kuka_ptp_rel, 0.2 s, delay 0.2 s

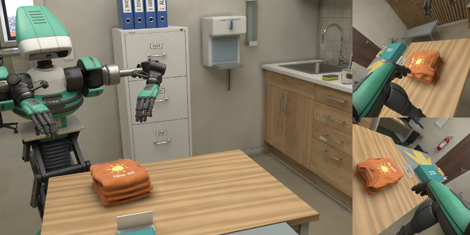R joints 103 63 -82 135 -116 71 -123, 451 -110 232, 13 5 -99, 93 33 14, 96, tips 15 -12 123, 21 105 124, 4 107 125, -13 107 121, -28 105 102. L joints 99 86 -80 113 113 -59 -27, 472 280 226, 8 -10 -99, -63 76 -13, 96, tips 15 12 123, 21 -106 124, 4 -106 125, -13 -106 122, -28 -104 102. Torso joints 228. Base. Camera 1783 -343 641, -83 49 -28, 52 85 -4

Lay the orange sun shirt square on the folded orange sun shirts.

END
